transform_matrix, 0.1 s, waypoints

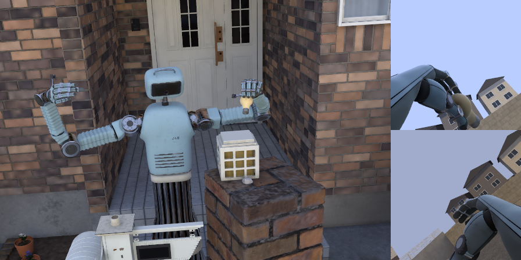R 368 -341 1737, -2 100 -3, 95 3 32, 108, tips 16 23 126, 25 155 127, 7 155 127, -11 156 122, -28 156 103. L 433 353 1658, 79 -21 -58, -56 13 -82, 46, tips 16 -59 128, 25 -122 127, 6 -122 128, -11 -116 122, -27 -118 106. Camera 2030 88 2122, -94 3 -34, 5 100 -6
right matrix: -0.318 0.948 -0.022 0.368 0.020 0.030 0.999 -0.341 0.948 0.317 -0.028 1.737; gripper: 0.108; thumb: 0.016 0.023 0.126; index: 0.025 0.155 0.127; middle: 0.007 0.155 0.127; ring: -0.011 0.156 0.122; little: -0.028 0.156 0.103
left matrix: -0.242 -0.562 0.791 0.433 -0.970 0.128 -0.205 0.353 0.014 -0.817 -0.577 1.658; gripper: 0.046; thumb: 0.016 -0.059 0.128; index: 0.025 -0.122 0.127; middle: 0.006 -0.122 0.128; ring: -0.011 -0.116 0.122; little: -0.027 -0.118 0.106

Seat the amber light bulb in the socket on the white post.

right matrix: -0.318 0.948 -0.020 0.368 0.019 0.027 0.999 -0.342 0.948 0.318 -0.026 1.737
left matrix: -0.300 -0.538 0.788 0.461 -0.953 0.149 -0.262 0.282 0.024 -0.830 -0.557 1.634; gripper: 0.032; thumb: 0.017 -0.069 0.127; index: 0.024 -0.111 0.126; middle: 0.006 -0.115 0.127; ring: -0.011 -0.117 0.122; little: -0.027 -0.119 0.106
